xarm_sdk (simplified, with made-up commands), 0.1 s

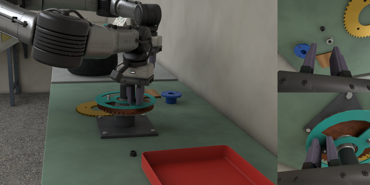R 485 -193 111, 3 6 -100, -92 39 -1, 14. L 534 45 161, 0 0 -100, -92 38 0, 30. Base. Camera 419 -1238 418, 7 96 -27, 100 -6 3
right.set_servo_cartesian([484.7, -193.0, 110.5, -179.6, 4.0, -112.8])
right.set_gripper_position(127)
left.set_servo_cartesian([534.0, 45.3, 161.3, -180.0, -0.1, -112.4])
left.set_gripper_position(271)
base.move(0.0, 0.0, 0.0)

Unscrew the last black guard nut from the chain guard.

right.set_servo_cartesian([484.7, -193.0, 110.5, -179.6, 4.0, -110.8])
right.set_gripper_position(63)
left.set_servo_cartesian([533.8, 45.3, 161.2, -180.0, -0.1, -112.4])
base.move(0.0, 0.2, 0.0)
